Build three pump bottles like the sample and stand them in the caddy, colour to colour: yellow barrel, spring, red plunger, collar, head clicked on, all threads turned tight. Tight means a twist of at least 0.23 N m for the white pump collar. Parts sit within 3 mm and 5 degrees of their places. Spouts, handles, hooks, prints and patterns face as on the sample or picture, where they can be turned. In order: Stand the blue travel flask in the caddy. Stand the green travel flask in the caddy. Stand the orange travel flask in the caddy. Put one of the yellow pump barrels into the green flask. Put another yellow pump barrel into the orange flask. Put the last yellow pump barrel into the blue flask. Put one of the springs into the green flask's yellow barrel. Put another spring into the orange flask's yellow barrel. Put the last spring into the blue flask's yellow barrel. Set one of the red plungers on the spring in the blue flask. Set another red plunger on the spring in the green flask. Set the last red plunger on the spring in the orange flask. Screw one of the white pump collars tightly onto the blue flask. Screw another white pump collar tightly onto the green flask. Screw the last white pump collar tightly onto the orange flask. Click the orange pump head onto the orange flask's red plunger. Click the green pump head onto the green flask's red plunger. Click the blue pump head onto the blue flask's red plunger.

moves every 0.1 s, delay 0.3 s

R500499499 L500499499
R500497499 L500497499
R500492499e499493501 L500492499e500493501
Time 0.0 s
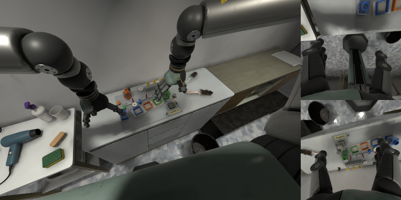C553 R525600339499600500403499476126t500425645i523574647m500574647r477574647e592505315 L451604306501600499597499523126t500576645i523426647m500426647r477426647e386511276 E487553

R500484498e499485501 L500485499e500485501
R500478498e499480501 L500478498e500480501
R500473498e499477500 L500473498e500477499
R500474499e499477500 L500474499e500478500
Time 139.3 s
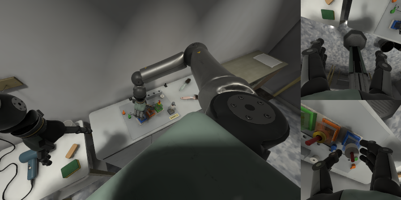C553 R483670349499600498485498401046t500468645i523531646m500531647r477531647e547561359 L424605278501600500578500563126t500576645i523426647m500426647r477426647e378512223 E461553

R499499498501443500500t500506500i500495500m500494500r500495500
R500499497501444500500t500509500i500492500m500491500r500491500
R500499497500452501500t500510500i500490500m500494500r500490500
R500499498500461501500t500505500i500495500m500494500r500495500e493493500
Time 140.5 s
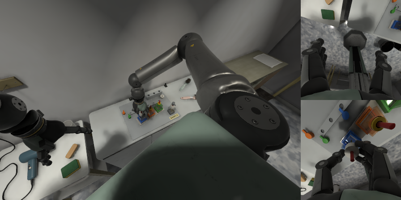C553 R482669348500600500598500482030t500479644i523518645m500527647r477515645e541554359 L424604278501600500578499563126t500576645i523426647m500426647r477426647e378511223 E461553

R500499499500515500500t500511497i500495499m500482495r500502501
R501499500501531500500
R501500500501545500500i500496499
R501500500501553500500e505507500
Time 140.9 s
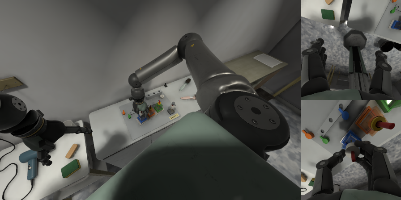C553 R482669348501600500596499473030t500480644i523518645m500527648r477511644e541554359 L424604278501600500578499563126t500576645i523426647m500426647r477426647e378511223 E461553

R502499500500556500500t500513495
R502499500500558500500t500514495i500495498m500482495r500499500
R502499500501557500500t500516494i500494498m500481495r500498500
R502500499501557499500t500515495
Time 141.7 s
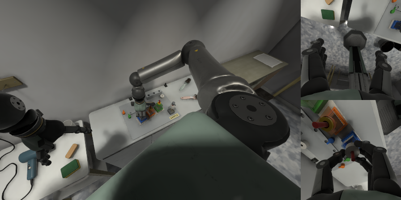C553 R483669348500600500470500405030t500479644i523517646m500527648r477511644e546562358 L424604278501600500578499563126t500576645i523426647m500426647r477426647e378511223 E461553

R502500497501558499500t500511497r500502501e501506499
R501500497501557499500i500496499
R500500497500557500500t500510497m500483496
R500500497500557500500t500508497i500498499m500487497r500501500
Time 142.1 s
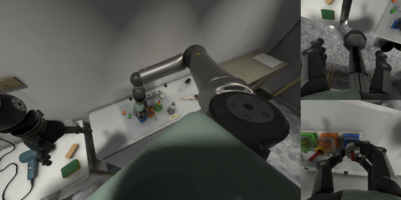C553 R484670348500600500412500452030t500479645i523517646m500527648r477512644e549566358 L424604278501600500578500563126t500576645i523426647m500426647r477426647e378511223 E461553

R500500497500558500500t500503499i500499500m500496499r500500499e500508498
R500500497500557500500t500500499i500501500m500501500
R500500497500550500500t500499500
R500500498500540499500i500501500m500501500r500501500
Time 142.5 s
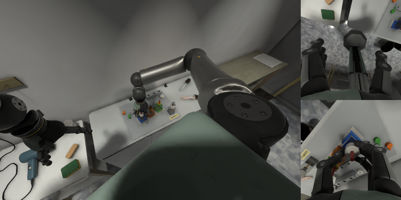C553 R484670348500600500406500534031t500478645i523517646m500527648r477513645e550569357 L424604278501600500578499563126t500576645i523426647m500426647r477426647e378511223 E461553

R500499499500523499500t500499500i500502500r500502501
R499499499501505500500t500497500i500504500m500503500r500504501
R500499499501486500500t500493500i500508500m500506499r500511501e497495502
R501499499500469500500t500490500i500511501m500508499r500515502
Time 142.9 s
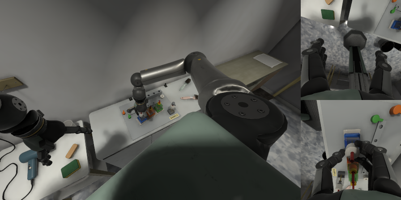C553 R484670347500600499447500585034t500477645i523518646m500529648r477514644e551572356 L424605278501600500578499563126t500576645i523426647m500426647r477426647e378511223 E461553

R501498500500455501500t500492500m500505499r500513501
R501499500499447500500t500495500m500501500
R501499501499444500500t500498500i500503500m500497500r500504500e495492502
R501499501500444500500m500496500
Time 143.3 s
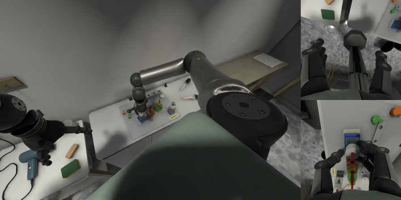C553 R484670347500600500419500559049t500469645i523528647m500536647r477526646e550570357 L424604278501600500578499563126t500576645i523426647m500426647r477426647e378511223 E461553

R500499501500443501500m500496500
R500500500500443501500e495491502
R500499501500443500500
R499499501500442500500
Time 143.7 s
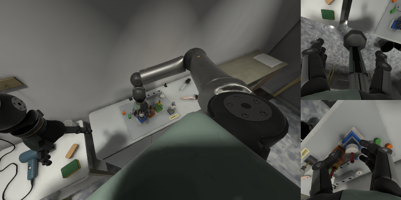C553 R484670348500600500401500489048t500467645i523530647m500533647r477530646e549567357 L424604278501600500578499563126t500576645i523426647m500426647r477426647e378511223 E461553

R498499500500443500500
R499499499500442500500e493490502
R499499499499444500500
R499499499499444500500
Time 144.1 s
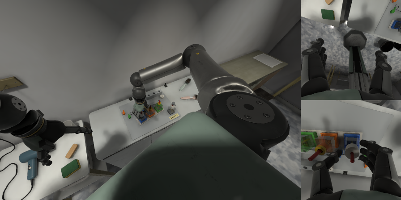C553 R483670349500600500443500418046t500467645i523531647m500532647r477530646e547563358 L424604278501600500578499563126t500576645i523426647m500426647r477426647e378511223 E461553

R498499499500443501500
R499499498500442501500e491490501
R499499498500443500500
R499499498500443500500
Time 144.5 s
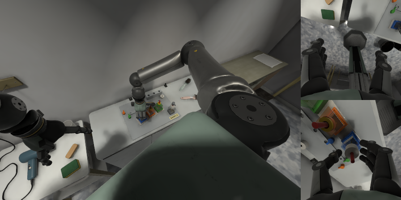C553 R483670349500600500525499403046t500467645i523531647m500531647r477530646e545560359 L424604278501600500578500563126t500576645i523426647m500426647r477426647e378511223 E461553

R500499497500444500500
R500499497500443500500e490490500
R501499497499443500500e494496500
R500499498499443501500
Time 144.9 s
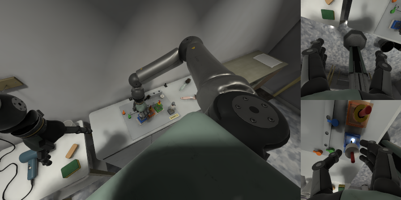C553 R482670348500600500589500455046t500467645i523531647m500531647r477530646e541556359 L424604278501600500578499563126t500576645i523426647m500426647r477426647e378511223 E461553

R502500497499443501500e501501500
R501498498500443501500t500502500i500498500m500498500r500499501e502501500
R502499498500443500500t500505500i500495500m500494500r500495501
R502499498500444500500t500509500i500491500m500491500r500492500
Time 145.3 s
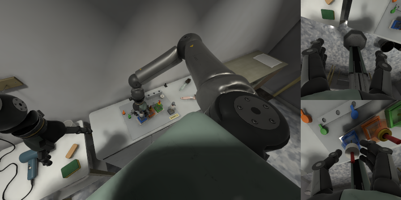C553 R482670347500600500593500537046t500467645i523531647m500531647r477530646e541553359 L424604278501600500578499563126t500576645i523426647m500426647r477426647e378511223 E461553

R501499498500451500500t500511500i500490500r500494500
R501499498500461500500t500505500i500495500m500494500r500494500
R501499499500477500500t500501500m500498500r500498500
Rt500507498i500498499m500493498r500496499
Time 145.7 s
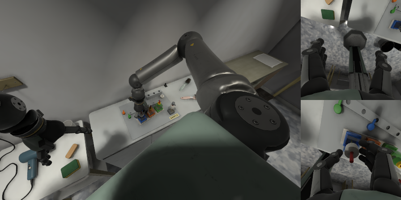C553 R483670347500600500535500594036t500472645i523525647m500526647r477525647e539552359 L424604278501600500578500563126t500576645i523426647m500426647r477426647e378511223 E461553

Rt500515494i500494497m500489496r500493497
Rt500521491i500491496m500486495r500490496
Rt500516494i500494498m500487496r500494498
Rt500516495i500493499m500483496r500496500
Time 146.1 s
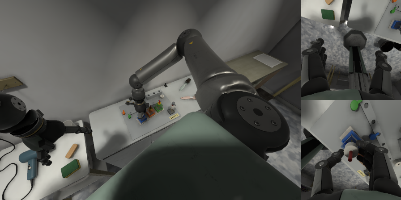C553 R483670347500600500508500600032t500475645i523521646m500525647r477521646e539551359 L424604278501600500578499563126t500576645i523426647m500426647r477426647e378511223 E461553

Rt500515495m500482495r500498500
R501499498500502500500t500518493i500490497m500480494r500497499
R500499498500513500500t500525488i500487495m500476492r500493497
R500500499500526500500t500526487i500486495m500475491
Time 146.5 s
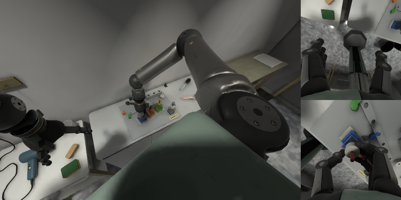C553 R483670347500600501508499600030t500479644i523519646m500527647r477513644e539551359 L424604278501600500578499563126t500576645i523426647m500426647r477426647e378511223 E461553

R499500500500538500500t500527487i500486495m500473491r500494498
R499501500500545500500t500521491i500489496m500476492r500499500e503508500
R499501499500548500500t500520492i500489497r500501501
R500501500501549500500t500523490i500487496m500474492r500501501
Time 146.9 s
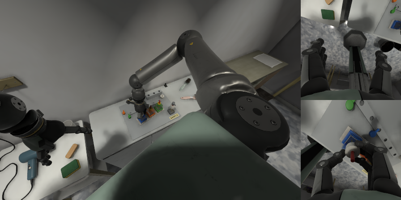C553 R483670347500600500542500591029t500480643i523518645m500527647r477507642e540553359 L424604278501600500578499563126t500576645i523426647m500426647r477426647e378511223 E461553

R501502500501549500500t500526488i500486496m500472491r500498500
R500503501500547500500t500528487i500485495m500472490r500497499
R501504501500542500500e501509499
R501504501500534500500t500527487m500471490e499507499
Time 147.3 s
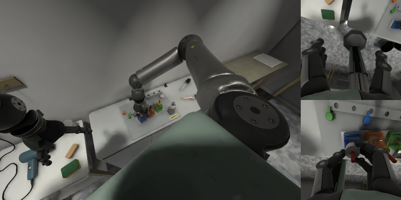C553 R482670347500600501591500541029t500480643i523518645m500527647r477507642e542557359 L424604278501600500578499563126t500576645i523426647m500426647r477426647e378511223 E461553

R502505501500526500500e499507499
R503505501500520500500e500507499
R503505501500517500500e500506499
R503505501500516500500
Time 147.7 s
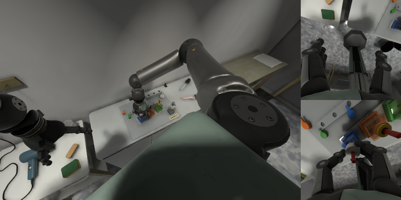C553 R482671348500600500600500493029t500481643i523517645m500527647r477505641e543560359 L424605278501600500578499563126t500576645i523426647m500426647r477426647e378512223 E461553

R503505501500516500500
R504505500500516500500
R504505500500516500500
R504505500500516500500
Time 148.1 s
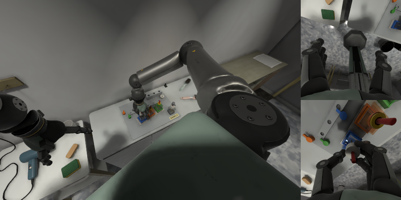C553 R482671348500600500593500465029t500481643i523517645m500527647r477505641e544561359 L424605278501600500578499563126t500576645i523426647m500426647r477426647e378512224 E461553

R504505500500516500500
R504505500500516500500
R504505500500516499500
R504505500500516499500
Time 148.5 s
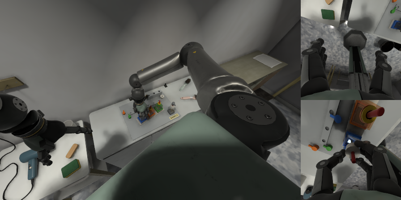C553 R482671349500600500582500443029t500481643i523517645m500527647r477505641e545563359 L424605278501600500578499563126t500576645i523426647m500426647r477426647e378512224 E461553

R504505499500516500500
R504505500500516500500
R505505499500516500500
R505505499500516500500
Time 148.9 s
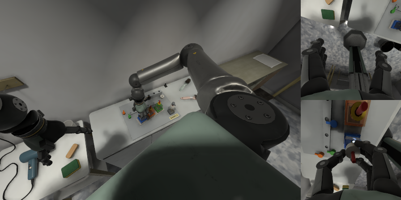C553 R482671349500600500566500425029t500481643i523517645m500527647r477505641e546564359 L424605278501600500578499563126t500576645i523426647m500426647r477426647e378512224 E461553

R505505499500516500500e501502500
R505506499500516500500
R504505499500516500500
R505505499500516499500
